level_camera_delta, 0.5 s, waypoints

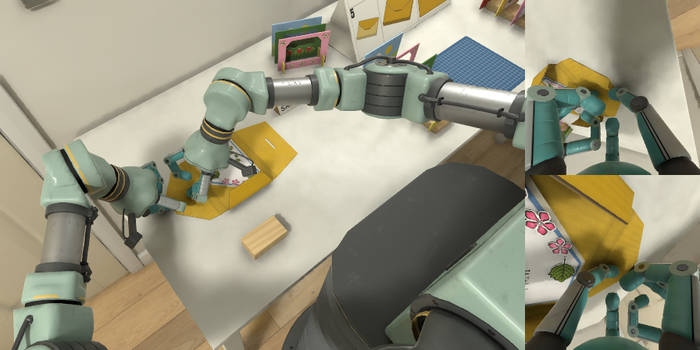R -153 686 401, -40 86 -32, -67 -51 -54, 11, tips 0 2 144, 17 9 108, -17 10 108. L -196 676 369, 35 90 27, -71 44 -56, 10, tips 0 1 147, 17 -9 108, -17 -10 108. Base. Camera 1496, -1 84 54, 100 1 0

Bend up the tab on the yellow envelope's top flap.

R503512502501501498517t500469513i500500500m500500501 L503508503500500500499t500496498i500500500m500501500 B500500500
